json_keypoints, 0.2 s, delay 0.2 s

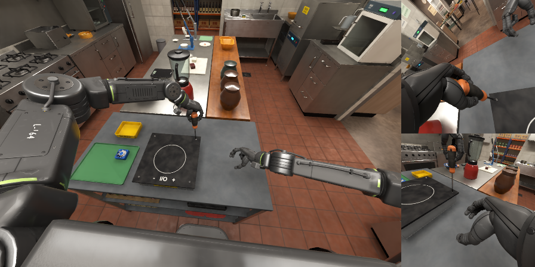R 418 -116 173, -13 51 -85, 97 25 1, 44, tips 12 11 104, 20 67 105, 5 68 105, -8 34 55, -18 33 50. L 584 82 254, 0 3 -100, -43 90 3, 26, tips 13 -18 104, 19 -56 105, 5 -57 105, -9 -36 47, -18 -35 43. Base. Head 6 51. Camera 127 8 722, 62 6 -78, 10 -99 0
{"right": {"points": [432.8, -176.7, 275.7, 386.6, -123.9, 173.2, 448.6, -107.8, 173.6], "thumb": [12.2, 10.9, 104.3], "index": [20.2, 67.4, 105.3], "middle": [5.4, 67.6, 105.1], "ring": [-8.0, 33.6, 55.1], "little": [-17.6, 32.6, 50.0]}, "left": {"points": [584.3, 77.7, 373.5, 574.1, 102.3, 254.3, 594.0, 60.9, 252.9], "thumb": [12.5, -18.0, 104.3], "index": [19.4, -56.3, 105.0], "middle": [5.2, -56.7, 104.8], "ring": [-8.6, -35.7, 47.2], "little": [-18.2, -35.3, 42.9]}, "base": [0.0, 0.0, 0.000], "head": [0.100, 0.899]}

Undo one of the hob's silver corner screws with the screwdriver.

{"right": {"points": [433.7, -177.8, 275.2, 387.4, -124.9, 172.7, 449.6, -108.8, 173.1], "thumb": [12.0, 10.8, 104.2], "index": [20.2, 67.6, 105.3], "middle": [4.9, 67.3, 105.0], "ring": [-8.0, 33.7, 54.9], "little": [-17.9, 33.1, 49.5]}, "left": {"points": [582.4, 78.3, 370.0, 566.4, 85.4, 250.2, 595.5, 73.4, 249.8], "thumb": [14.7, -38.1, 99.2], "index": [18.3, -45.8, 102.1], "middle": [5.1, -48.3, 102.1], "ring": [-8.9, -35.1, 47.0], "little": [-17.9, -35.3, 42.8]}, "base": [-0.1, 0.2, 0.000]}
